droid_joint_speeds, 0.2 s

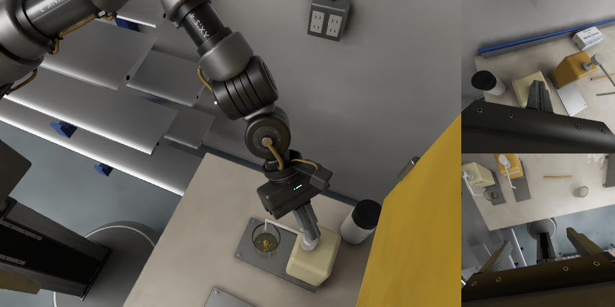R joints 148 -1 -113 80 -80 61 164, 457 -35 542, 0 0 -100, 0 -100 0, 110. L joints -61 145 31 92 -7 4 118, 703 268 261, 56 -40 -72, -57 -82 0, 0. Torso joints 826. Camera 684 80 868, -27 40 -88, 91 41 -9

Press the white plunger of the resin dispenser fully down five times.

[-0.01, -0.03, -0.03, -0.04, 0.01, 0.01, -0.03, 0.00, -0.24, 0.02, 0.00, -0.09, 0.12, -0.09, -0.08, 0.95, 0.001]
